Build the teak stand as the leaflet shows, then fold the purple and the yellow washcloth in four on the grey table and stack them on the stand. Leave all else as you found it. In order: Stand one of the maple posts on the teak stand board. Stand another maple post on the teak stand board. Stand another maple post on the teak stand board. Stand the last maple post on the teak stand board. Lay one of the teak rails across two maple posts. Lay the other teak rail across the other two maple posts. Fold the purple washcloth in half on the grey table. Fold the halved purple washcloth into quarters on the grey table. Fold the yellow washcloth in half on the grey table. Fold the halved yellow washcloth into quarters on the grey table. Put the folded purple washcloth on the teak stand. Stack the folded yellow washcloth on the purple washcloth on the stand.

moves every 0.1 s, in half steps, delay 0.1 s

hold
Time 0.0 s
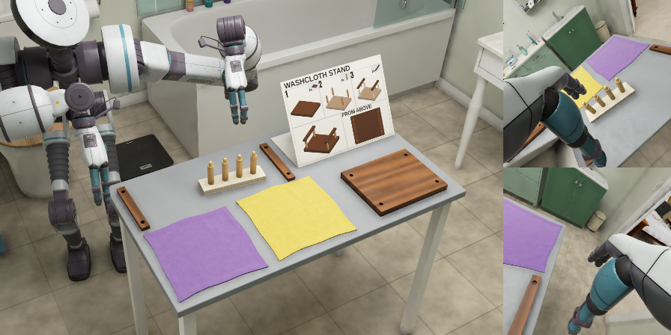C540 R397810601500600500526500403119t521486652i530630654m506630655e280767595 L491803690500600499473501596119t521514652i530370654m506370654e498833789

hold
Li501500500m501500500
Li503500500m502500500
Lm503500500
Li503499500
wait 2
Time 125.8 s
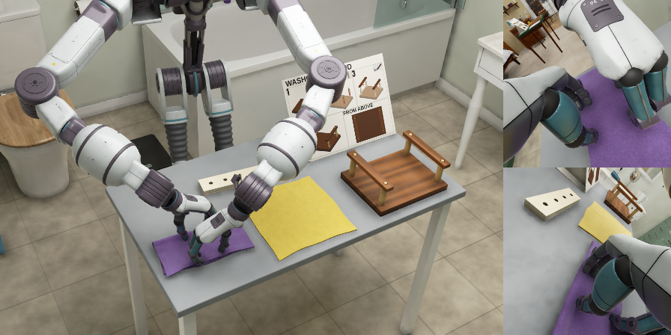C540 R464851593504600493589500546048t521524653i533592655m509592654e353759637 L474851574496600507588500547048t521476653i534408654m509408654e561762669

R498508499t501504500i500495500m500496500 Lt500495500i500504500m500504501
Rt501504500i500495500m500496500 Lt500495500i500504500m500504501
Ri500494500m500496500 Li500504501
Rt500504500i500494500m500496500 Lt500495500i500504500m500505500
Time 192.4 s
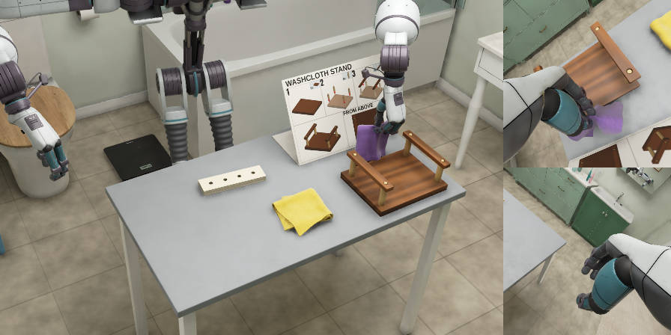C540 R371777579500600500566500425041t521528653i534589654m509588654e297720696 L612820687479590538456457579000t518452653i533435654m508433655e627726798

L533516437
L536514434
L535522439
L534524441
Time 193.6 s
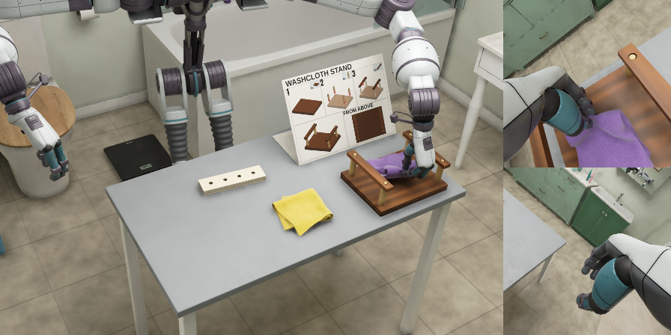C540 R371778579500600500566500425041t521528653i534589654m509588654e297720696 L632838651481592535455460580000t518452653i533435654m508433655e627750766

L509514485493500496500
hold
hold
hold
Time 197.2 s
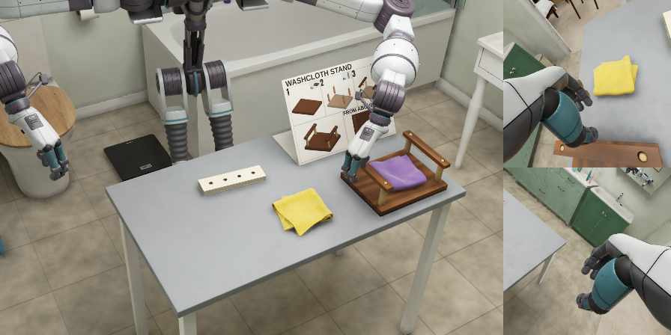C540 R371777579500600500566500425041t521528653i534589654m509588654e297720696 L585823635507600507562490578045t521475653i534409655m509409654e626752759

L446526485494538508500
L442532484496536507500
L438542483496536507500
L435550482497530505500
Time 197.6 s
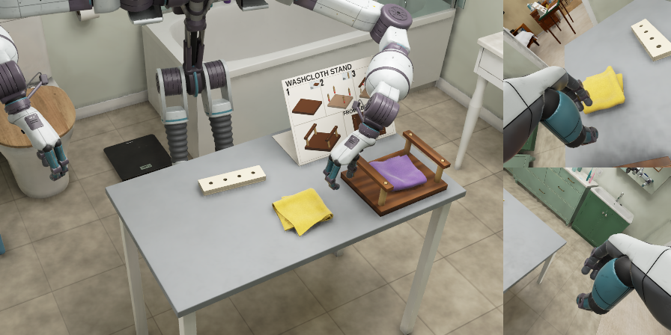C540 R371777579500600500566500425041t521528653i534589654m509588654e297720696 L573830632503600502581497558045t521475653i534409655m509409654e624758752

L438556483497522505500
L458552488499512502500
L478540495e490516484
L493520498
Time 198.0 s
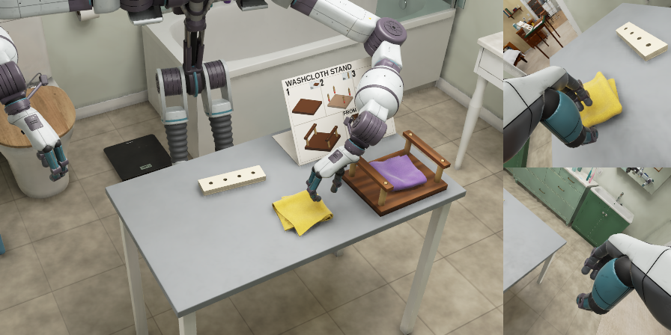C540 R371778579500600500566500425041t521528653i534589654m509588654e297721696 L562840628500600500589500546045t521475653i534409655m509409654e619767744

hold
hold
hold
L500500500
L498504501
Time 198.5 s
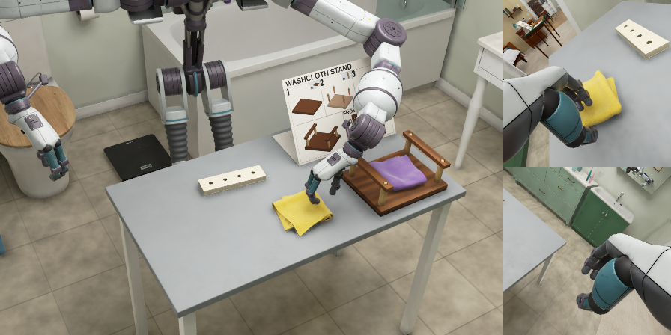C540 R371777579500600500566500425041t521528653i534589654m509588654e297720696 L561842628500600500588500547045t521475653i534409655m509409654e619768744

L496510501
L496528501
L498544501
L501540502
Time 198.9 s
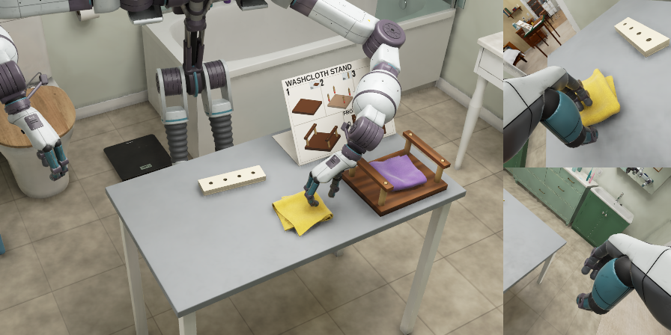C540 R371777579500600500566500425041t521528653i534589654m509588654e297720696 L561846629500600500589500547045t521475653i534409655m509409654e618769743

L500520500
L500508500
Lt500498500i500502500m500501500
Lt500495500i500505500m500504500
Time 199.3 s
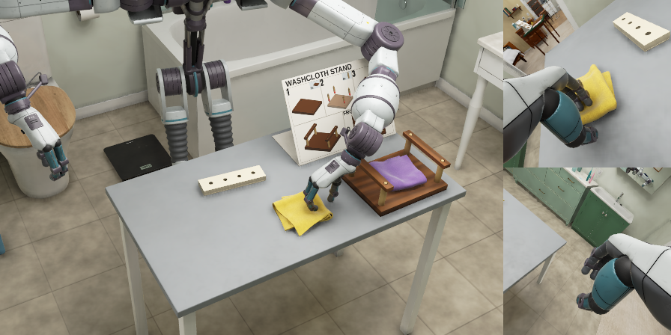C540 R371777579500600500566500425041t521528653i534589654m509588654e297720696 L561850629500600500588500547045t521475653i534409655m509409654e617771743

Lt500495500i500505500
Lt500496500i500506500m500504501
Lt500496500i500506500m500504501
Li500506499m500504500
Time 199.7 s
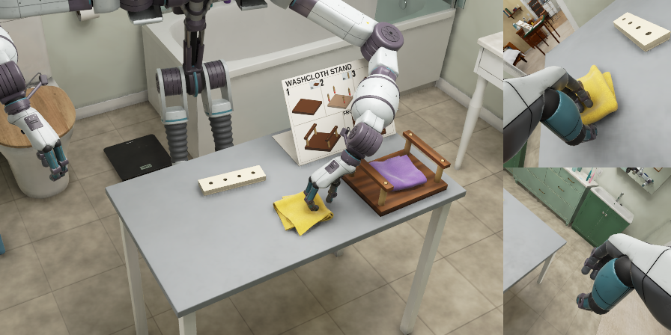C540 R371778579500600500566500425041t521528653i534589654m509588654e297720696 L560850628500600500588501547036t521470653i534413655m509413654e617771743

Lt500496500i500507500m500505500
Lt500496500i500506500m500505500
Lt500496500i500505500m500504500
Lt500496500i500507499m500505500
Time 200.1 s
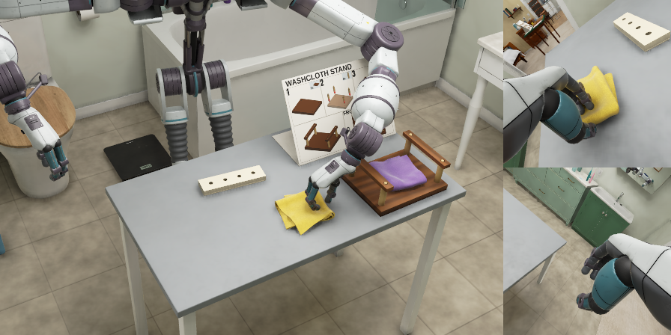C540 R371778579500600500566500425041t521528653i534589654m509588654e297720696 L560850628500600500588501547025t522465653i534420655m509419654e617771743

Lt500496500i500507499m500504500
Lt500496500m500504500
L502506501t500496500i499505500m500504500
Lt500496500i499505500m500504500
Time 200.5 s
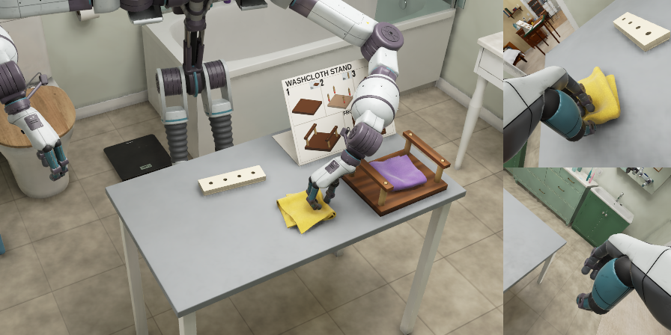C540 R371778579500600500566500425041t521528653i534589654m509588654e297720696 L561850628500600500588500547016t522461653i534426654m509424654e617771743

Lt500495500m500504501
Lt500495500i500506500m500504501
L502508501t500495500i500506500m500505501
Lt500494499i500507499m500506499
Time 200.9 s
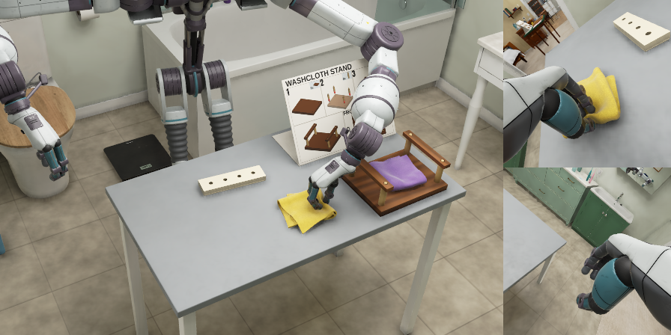C540 R371778579500600500566500425041t521528653i534589654m509588654e297720696 L561850628500600500588500547009t522458654i534429656m509427655e617771743

L501508502t500493499i499503499m500507499
Lt501493498i499506498m500504498
Lt502483494i498510496m499508496
Lt503474491i497515495m498512494
L502506501t504472489i496516494m498513494
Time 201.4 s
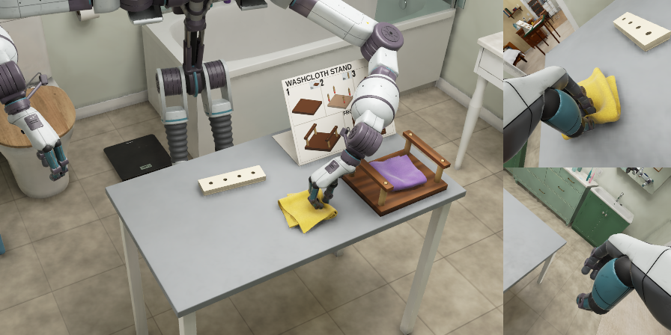C540 R371778579500600500566500425041t521528653i534589654m509588654e297720696 L560850628500600500588500547003t520455653i534432655m509431654e617771743

Lt504473490
hold
hold
L502482499
L502460499
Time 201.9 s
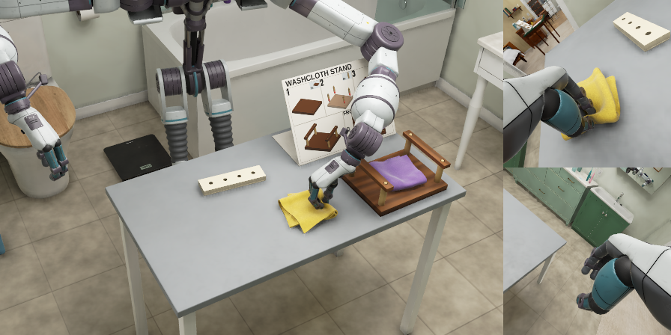C540 R371777579500600500566500425041t521528653i534589654m509588654e297720696 L560850629500600500588500547001t520454653i533433655m508432654e617771743

L500430500
L498410501
L501392502e518456504
L503388503502498499500e520452505
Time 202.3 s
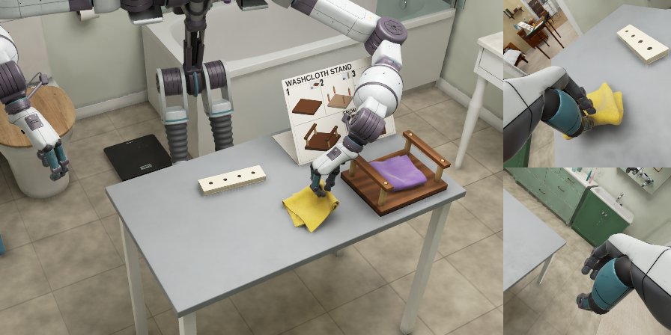C540 R371777579500600500566500425041t521528653i534589654m509588654e297720696 L561834629501600499588500547001t520454653i533434655m508432654e619767744

L514394515502486499500e523450523
L524408527505474497500e525450541
L532422535505466495500e524448552
L533434539505462495500
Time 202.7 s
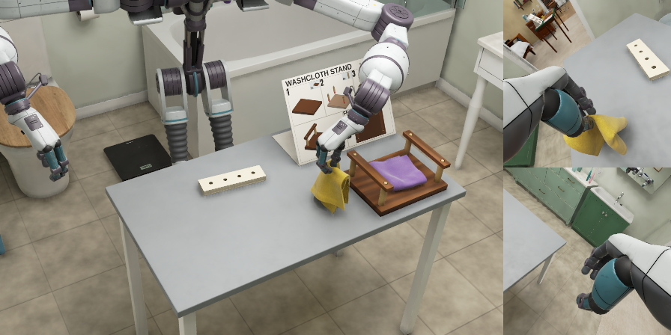C540 R371778579500600500566500425041t521528653i534589654m509588654e297720696 L564813632503600502582497558001t519454653i533434655m508432654e624756749

L533444537507462494500
L530450534507462494500
L529454532507462494500
L529456532507462496500t506473490
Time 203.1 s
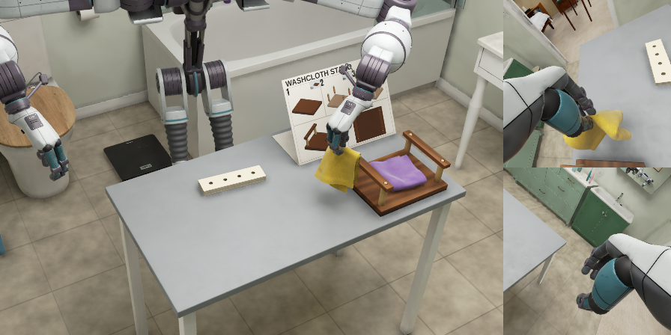C540 R371777579500600500566500425041t521528653i534589654m509588654e297720696 L571801640506600507562491578001t518454653i533435655m508432654e628747760

L530460534509462496500
L532466535509462496500
L536472534507462496500
L538476533507464496500
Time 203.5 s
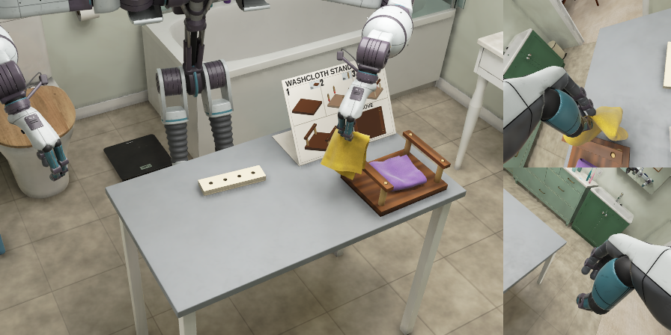C540 R371777579500600500566500425041t521528653i534589654m509588654e297720696 L578793647506599514538485591000t517454653i533435655m508432654e629741768

L541482537510464497500
L541488539510462497500
L541494539510462497500
L544498540510462497500
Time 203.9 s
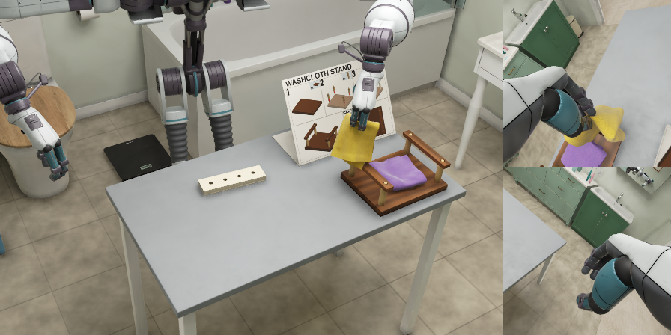C540 R371777579500600500566500425041t521528653i534589654m509588654e297720696 L587790655503598521512479597000t517454653i533436654m508432654e630736776

L546502540508462500500
L549506543508462500500
L549512545508462500500
L552516546508462500500m499513494
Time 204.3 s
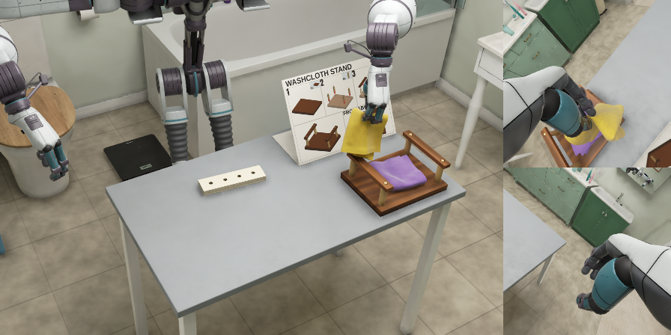C540 R371777579500600500566500425041t521528653i534589654m509588654e297720696 L596790664496596527485473595000t516454653i533436654m508432654e629731784

L557522549509462502500
L561528552509464502500i498512495
L564536555507470502500
L562542554504478501500
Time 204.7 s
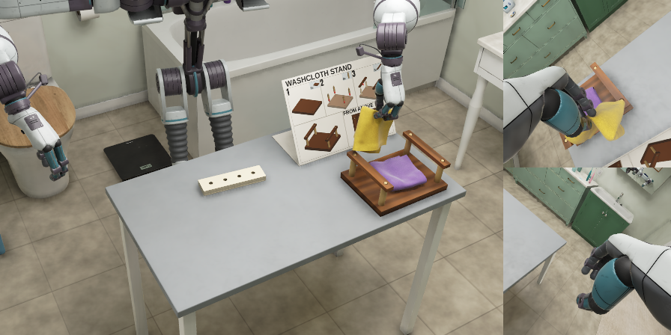C540 R371777579500600500566500425041t521528653i534589654m509588654e297720696 L608796675486594530461467586000t515454653i534437654m508432654e628726794

L546540542502486499500
L525534524t509473490
L511520510
R499502498
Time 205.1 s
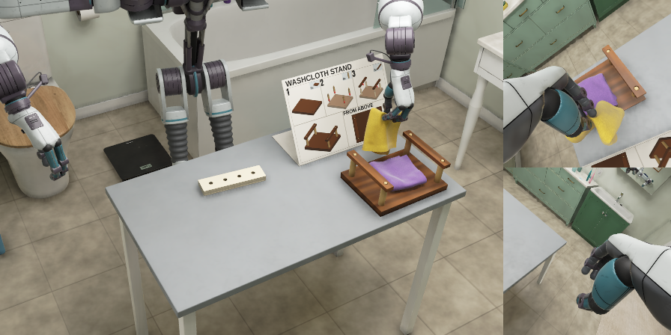C540 R371777579500600500566500425041t521528653i534589654m509588654e297720696 L616804682483594530454466582000t515454653i534438654m508432654e626722801

hold
hold
hold
hold
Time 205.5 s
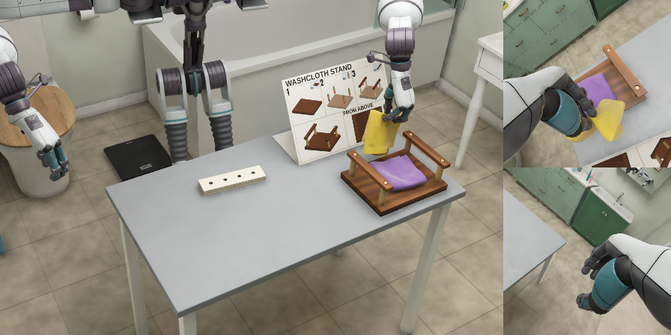C540 R371778579500600500566500425041t521528653i534589654m509588654e297720696 L616804682484594530454466582000t515454653i534438654m508432654e626722802

hold
hold
hold
hold
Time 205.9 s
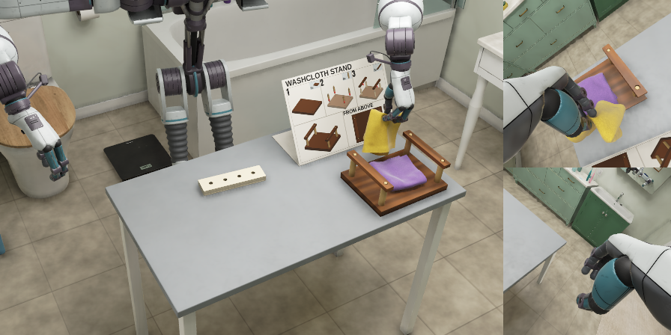C540 R371778579500600500566500425041t521528653i534589654m509588654e297720696 L616804682484594530454466582000t515454653i534438654m508432654e626722802

hold
hold
hold
hold
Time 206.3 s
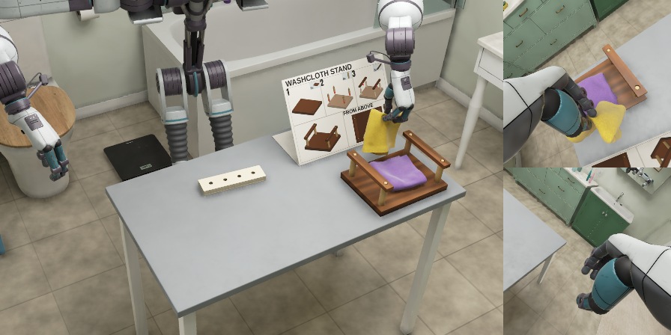C540 R371778579500600500566500425041t521528653i534589654m509588654e297720696 L616804682484594530454466582000t515454653i534438654m508432654e626722802

hold
hold
hold
hold
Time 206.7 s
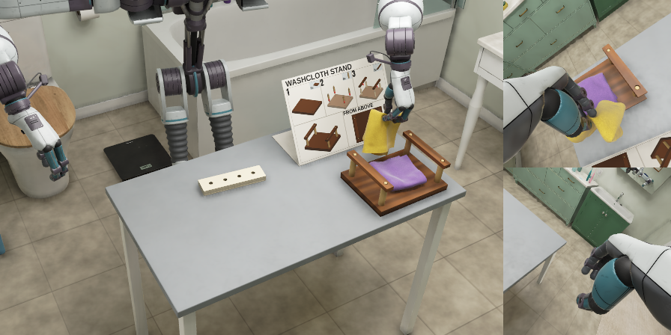C540 R371778579500600500566500425041t521528653i534589654m509588654e297720696 L616804682484594530454466582000t515454653i534438654m508432654e626722802

hold
hold
hold
hold
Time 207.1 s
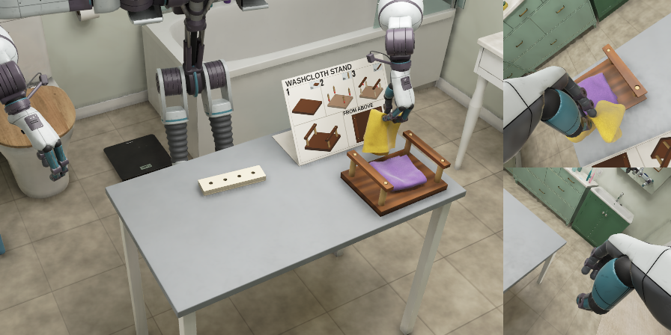C540 R371778579500600500566500425041t521528653i534589654m509588654e297720696 L616804682484594530454466582000t515454653i534438654m508432654e626722802

hold
hold
hold
hold
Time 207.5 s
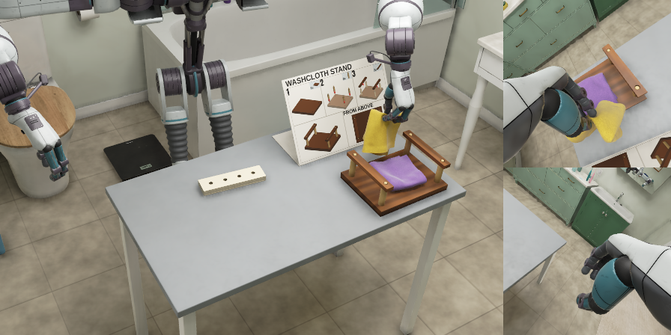C540 R371778579500600500566500425041t521528653i534589654m509588654e297720696 L616804682484594530454466582000t515454653i534438654m508432654e626722802

hold
hold
hold
hold
hold
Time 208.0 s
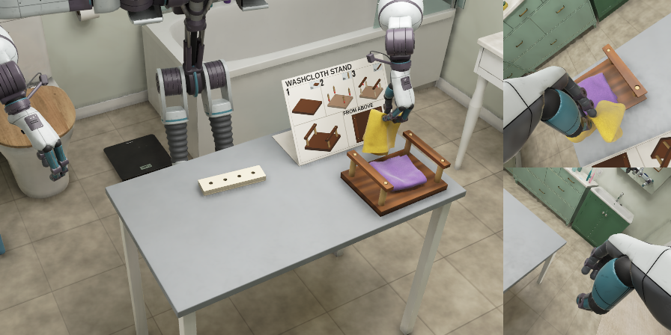C540 R371778579500600500566500425041t521528653i534589654m509588654e297720696 L616804682484594530454466582000t515454653i534438654m508432654e626722802

L500502500502500501500
L502518493505500503500
L507536486510500506500
L512548476513500509500
L518548466515500509500
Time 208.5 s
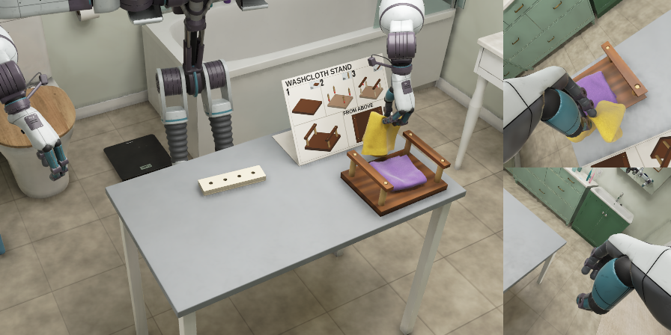C540 R371778579500600500566500425041t521528653i534589654m509588654e297720696 L616807681482592533455462581000t515454653i534438654m508432654e627725798

L522536457512500507500e510542435
L526524452509500504500
L530514449504500501500
L528516449
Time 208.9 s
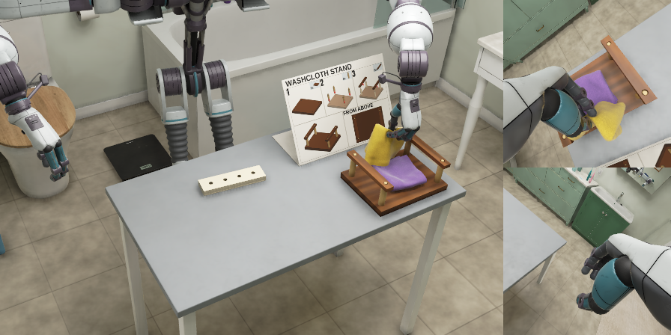C540 R372778579500600500566500425041t521528653i534589654m509588654e297721695 L621815673477588541457452577000t515454653i534438654m508432654e629733785

L528518449
L526522450498500499500
L527528454495500497500
L526532456495500495500
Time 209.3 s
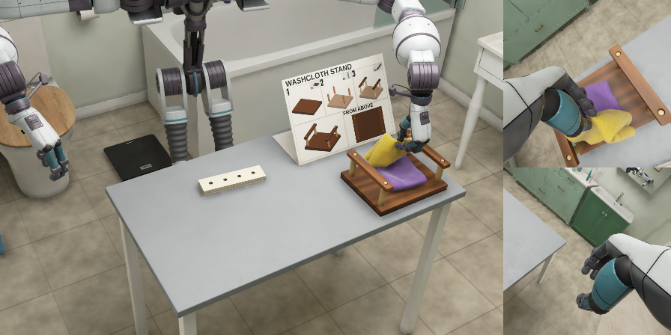C540 R371778579500600500566500425041t521528653i534589654m509588654e297721696 L627819662476588542458452577000t515454653i534438654m508432654e629740775

L525536460492500494500
L521540461492500494500
L520544468490500492500
L517546469488500493500
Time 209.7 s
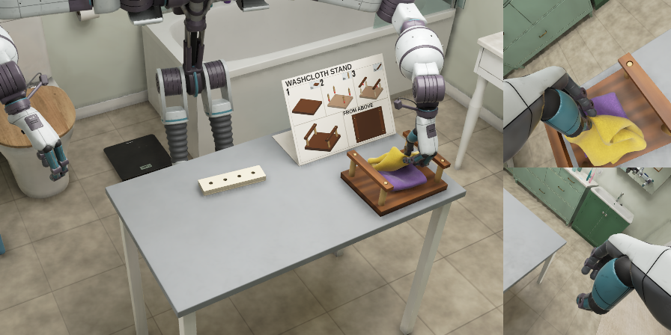C540 R371778579500600500566500425041t521528653i534589654m509588654e297721696 L632826653479590538456456579000t515454653i534438654m508432654e629745768

L517542477488500493500
L512534482490500494500
L506520490
hold
